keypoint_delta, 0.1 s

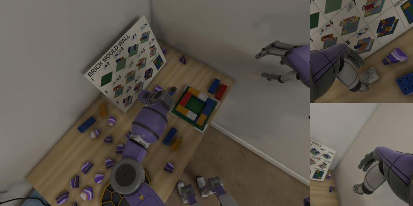R 322 370 259, -25 81 52, -35 -58 73, 46, tips 15 16 124, 24 77 125, 7 78 125, -10 40 66. L -53 721 281, 0 100 0, 81 0 -58, 49, tips 15 -15 124, 24 -79 126, 6 -78 125, -10 -40 66. Base. Camera 769, -2 94 35, 100 2 0

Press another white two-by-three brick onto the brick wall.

R500500500498498504501503497t500500500i500499500m500500500r500500500 L500515500493499506509500494t500495500i500506500m500505500r500500499 B500500500
